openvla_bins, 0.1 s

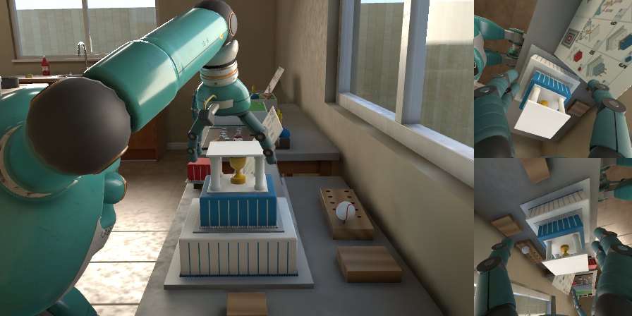R -10 -7 765, 12 81 57, -95 -7 29, 126, tips 0 -72 145, 12 71 147, -12 71 147. L -41 -110 1074, 2 97 25, 91 -12 39, 111, tips 0 66 148, 12 -63 148, -12 -62 148. Base. Camera 474, -2 -97 -26

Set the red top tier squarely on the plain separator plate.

128 128 128 128 128 128 254 128 128 128 128 128 128 128 128 128 124 129 146 128 135 130 193 128 131 127 128 126 127 128 125 127 128 128 128
